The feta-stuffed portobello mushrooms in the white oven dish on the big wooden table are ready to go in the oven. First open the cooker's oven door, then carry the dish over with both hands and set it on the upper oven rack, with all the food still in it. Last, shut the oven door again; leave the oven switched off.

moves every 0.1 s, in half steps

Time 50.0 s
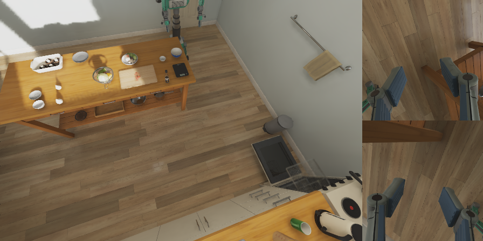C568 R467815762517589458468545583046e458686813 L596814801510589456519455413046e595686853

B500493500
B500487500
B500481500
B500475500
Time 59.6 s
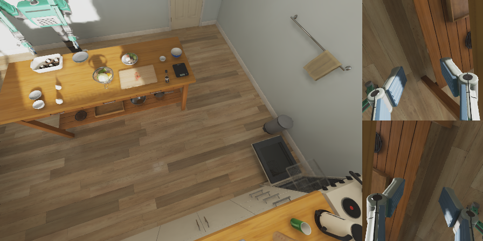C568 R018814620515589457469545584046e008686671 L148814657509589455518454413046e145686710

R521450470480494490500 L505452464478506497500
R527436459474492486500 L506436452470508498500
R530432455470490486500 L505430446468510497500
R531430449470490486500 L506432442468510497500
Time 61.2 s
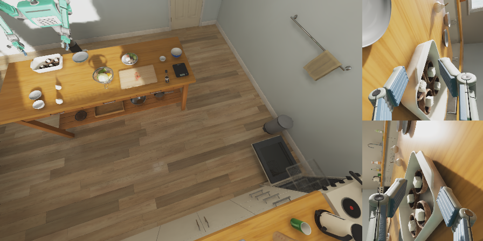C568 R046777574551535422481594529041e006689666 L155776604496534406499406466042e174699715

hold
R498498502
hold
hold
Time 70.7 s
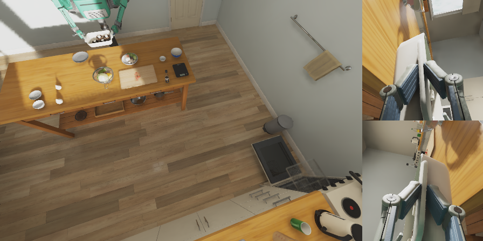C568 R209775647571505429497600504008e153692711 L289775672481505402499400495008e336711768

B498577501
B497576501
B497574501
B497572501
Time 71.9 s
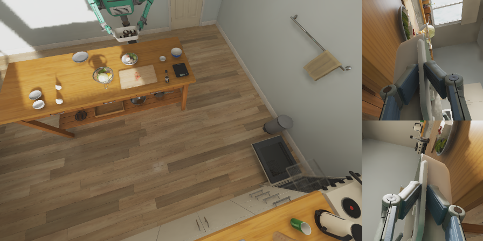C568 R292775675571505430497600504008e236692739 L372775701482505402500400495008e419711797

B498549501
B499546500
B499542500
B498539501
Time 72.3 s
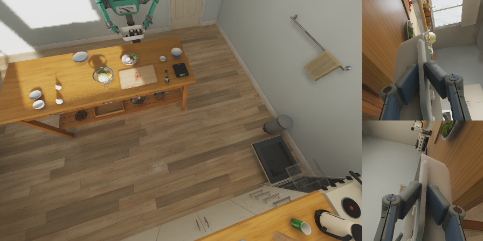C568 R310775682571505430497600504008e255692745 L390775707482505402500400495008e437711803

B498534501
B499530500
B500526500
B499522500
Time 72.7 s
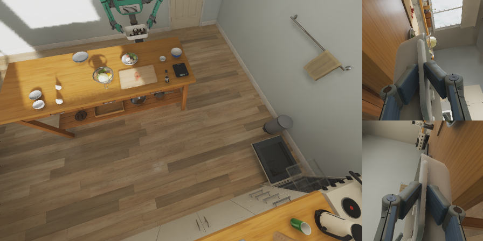C568 R322775686572505430497600504008e267692750 L402775711482505402500400495008e450711808

B499518500
B499513501
B500508501
B500504500
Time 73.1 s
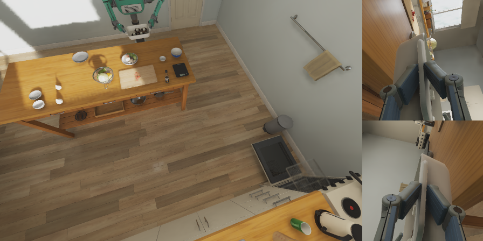C568 R327775688572505430497600503008e273692752 L407775714482505402500400495008e455711810

B500503500
B500505500
B500509500
B500514500
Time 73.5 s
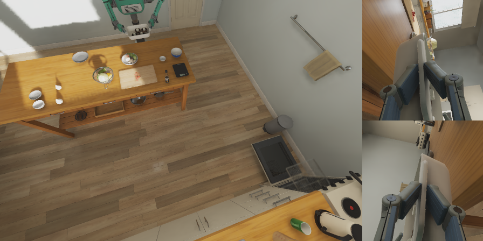C568 R328775688572505430497600504008e275692752 L408775714482505402499400495008e458711811

B500519500
B500523500
B500527499
B500530499
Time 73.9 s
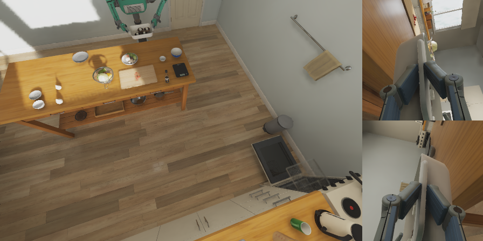C568 R338775691572505430497600503008e284692755 L418775717482505402499400495008e467711814

B500534500
B500538500
B500543500
B500547500
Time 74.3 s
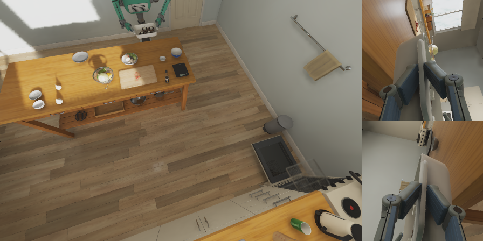C568 R354775696572505430497600504008e300692760 L434775722482505402499400495008e482711819

B500550500
B500553500
B500556500
B500559500
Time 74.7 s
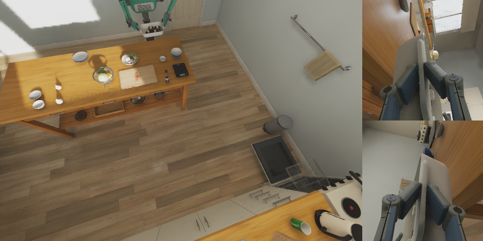C568 R376775703572505430497600504008e321692767 L456775729482505402499400495008e504711826

B500562500
B500565500
B500567500
B500569500
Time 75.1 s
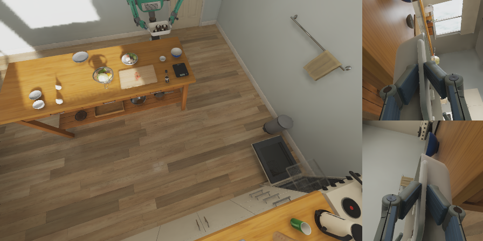C568 R402775712572505430497600504008e347692775 L483775737482505402499400495008e529711834

B500571500
B500573500
B500574499
B500576499
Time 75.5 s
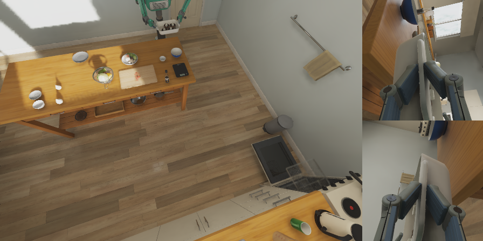C568 R432775721571505430497600504008e376692784 L512775746482505402499400495008e558711843

B500577500
B500577500
B500578500
B500578500
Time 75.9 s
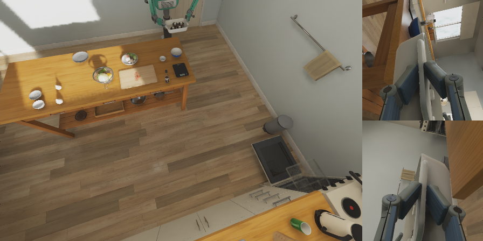C568 R463775731571505430497600504008e407692794 L543775756482505402499400495008e590711852

B500578500
B500577500
B500577500
B500576500
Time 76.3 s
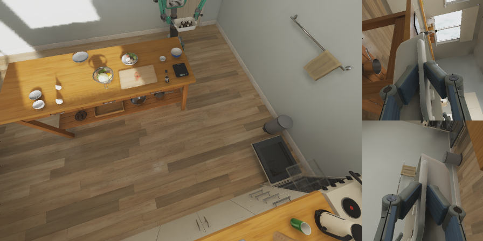C568 R495775741571505430497600503008e438692804 L575775766482505402499400495008e621711862

B500575500
B500574500
B500572500
B500570500
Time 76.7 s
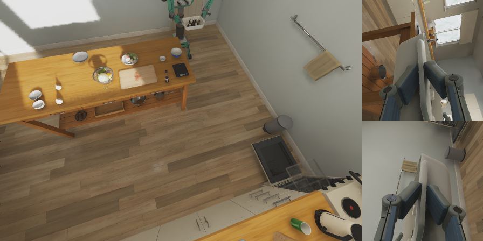C568 R525775750571505430497600503008e468692813 L605775775482505402500400495008e651711872

B500568500
B500565499
B500563499
B500561500
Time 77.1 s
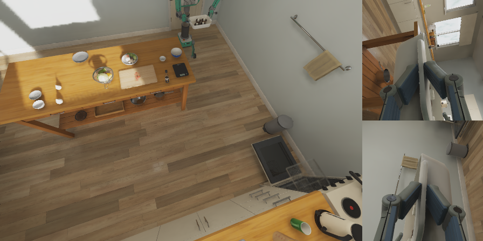C568 R551775758571505430497600503008e495692822 L631775784481505402500400495008e678711880

B500558500
B500555500
B500551500
B500548500
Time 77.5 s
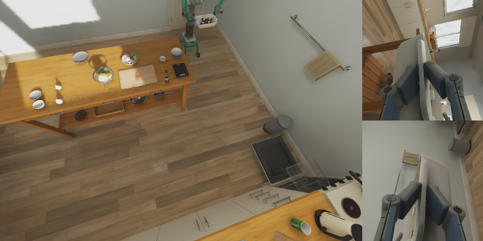C568 R573775765571505430497600503008e517692829 L653775790481505402500400495008e700711887

B500544500
B500540500
B500536500
B500533500
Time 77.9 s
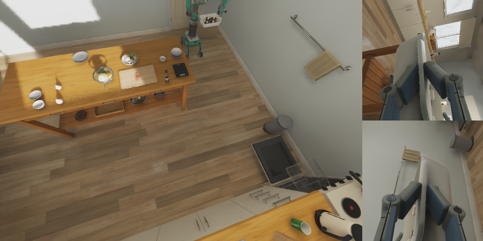C568 R588775770571505430497600503008e534692834 L669775795481505402500400495008e717711892

B500529500
B500524500
L497492504 B500520500
B500516500
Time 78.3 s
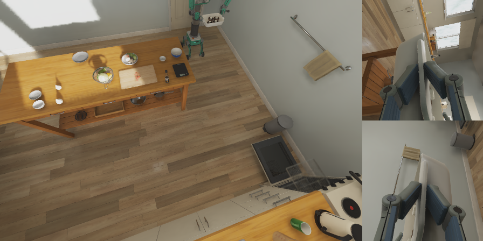C568 R598775773571505430497600503008e544692837 L678775798481505402500400495008e727711895

B500511500
B500506500
hold
hold
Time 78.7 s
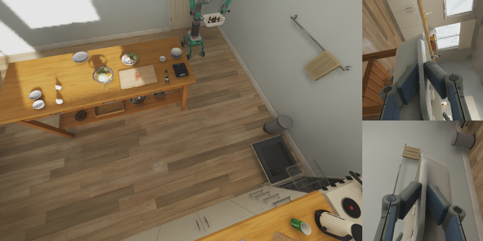C568 R600775774571505430497600503008e547692838 L680775799481505402500400495008e730711896

hold
hold
hold
R499492504500500500500 L499492504500500500500
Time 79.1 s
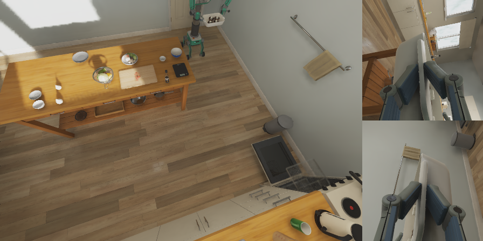C568 R600775773571505430497600504008e547692838 L680775799481505402500400495008e730711896

B503500500
B511501500
L497492504 B522502499
B533504499
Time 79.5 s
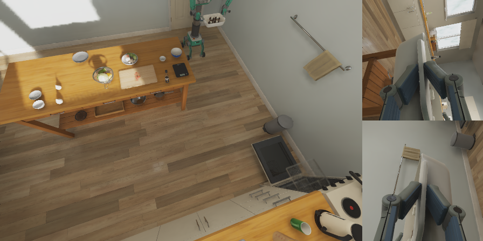C568 R601775768571505430497600504008e549692834 L682775794481505402500400495008e732711892

R500496498 B543505499
B552506499
B559506498
B564507498
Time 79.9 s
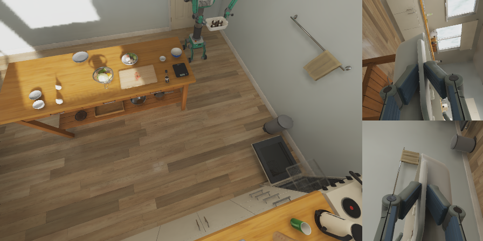C568 R610775747571505430497600504008e557692815 L691775772481505402500400495008e740711872

B568507498
B568507498
B568507498
L497490505 B565507498
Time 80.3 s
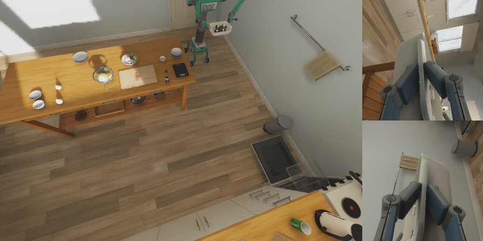C568 R621775720571505429497600504008e568692789 L701775745480505402500400495008e751711845

B561507498
B554506498
B547505499
B538504499
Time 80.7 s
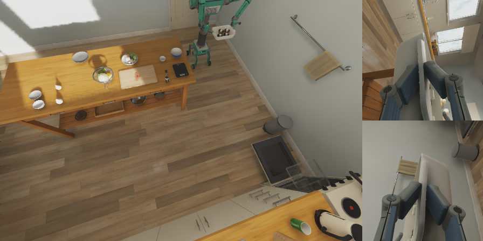C568 R629775699570506429496600504008e576692767 L710775724480505402500400494008e760711822

B528503499
B517502499
B507501500
B507501500
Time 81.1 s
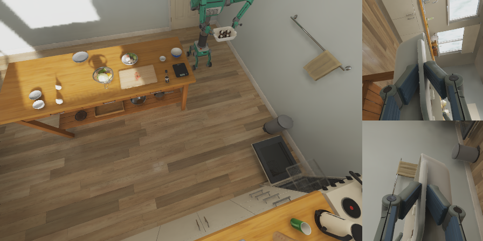C568 R631775694570505429497600504008e579692759 L712775718479505402500400495008e763711814

B516502500
R498494500498500500500 B528503500
L504500493498500500500 B539505500
B549506500
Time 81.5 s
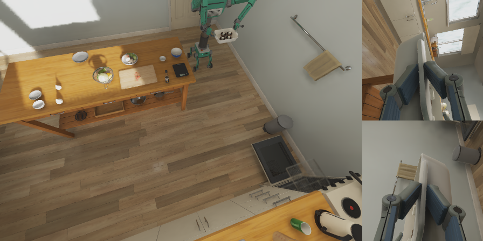C568 R636775682570505429497600504008e584692750 L716775706479505402500400495008e768711804

B556507500
B562507500
L499492504 B566508500
B568508500
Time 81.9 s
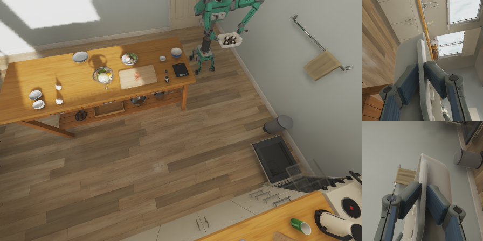C568 R646775657570505429497600504008e594692726 L727775681479505402500400495008e778711781

B568508500
B566507500
B563507500
B558507500
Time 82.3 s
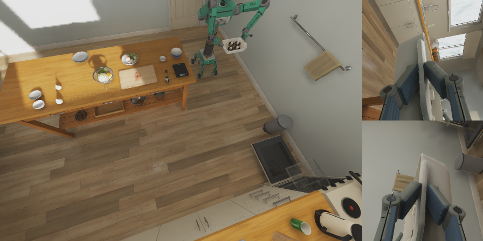C568 R657775631570505429497600504008e605692700 L738775655479505402500400495008e789711755

B551506500
B542505500
B533504500
B522503500
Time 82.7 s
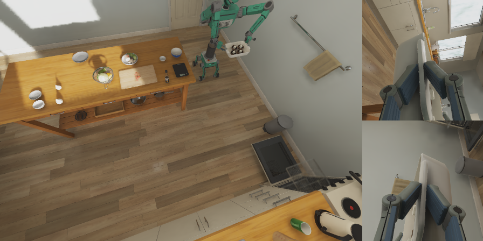C568 R664775616570505429496600504008e612692683 L745775640479505402500400495008e796711737

B511501500
B506500500
B511501500
B522503500
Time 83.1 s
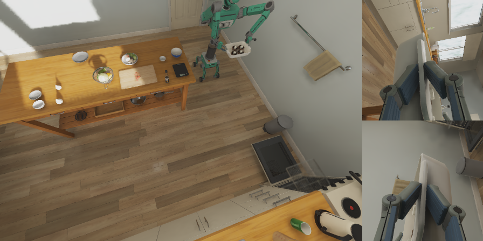C568 R665774613570505429497600503008e614692678 L746774637479504402500400496008e798711733

B534504500
B544506500
B552507500
B558507500
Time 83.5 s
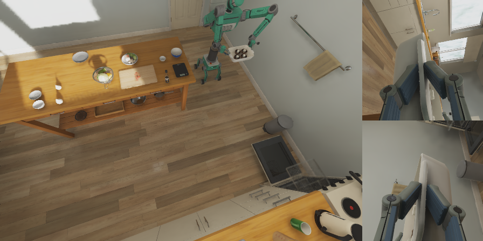C568 R673775594570505429497600504008e621692662 L754775618479505402500400495008e805711717

B563507500
B567507499
B569508499
B569508500
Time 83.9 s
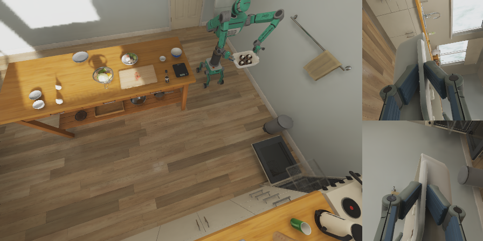C568 R684775567570505429497600504008e631692637 L765775591479505402500400495008e816711691

B566508500
B561507500
B555507500
B548506500
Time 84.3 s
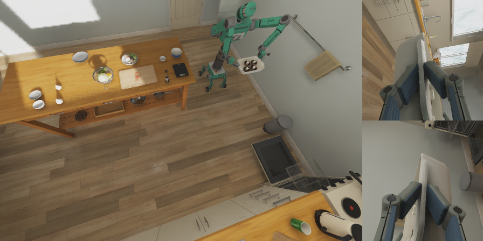C568 R694775544570505429496600504008e642692612 L775775568479505402500400495008e826711667

B540504499
B529503500
B518502500
B508501500
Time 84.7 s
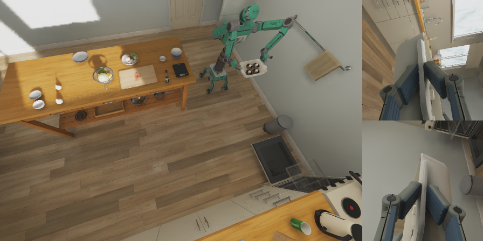C568 R698775534570505429496600504008e647692600 L779775557479505402500400495008e831711654

B507501500
B514502500
B526503500
B537504500
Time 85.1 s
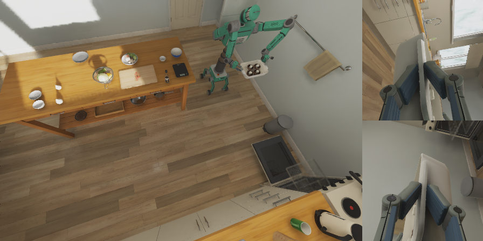C568 R701775527570505429497600504008e649692594 L782775551479505402500400495008e833711649

B546506500
B554507500
B561507500
B565507500
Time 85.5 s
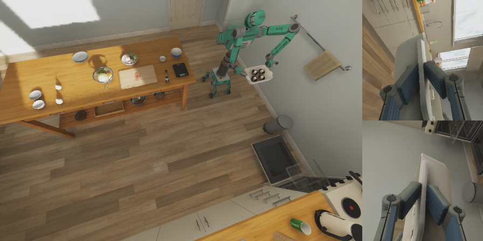C568 R710775505570505429497600504008e658692574 L791775529479505402500400495008e842711628

B568508500
B568508500
B567508500
B564508500
